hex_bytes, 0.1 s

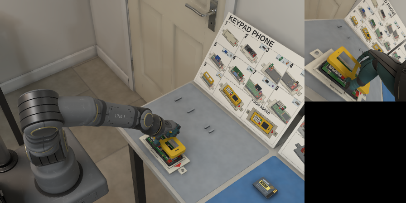R 21 944 751, 0 100 0, 83 0 56, 35, tips 13 6 96, 13 72 96, 6 37 54. Base. Camera 1843, -2 71 70, 100 3 0

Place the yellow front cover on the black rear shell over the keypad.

800800800800800800C09800800800800800800800800800800800800
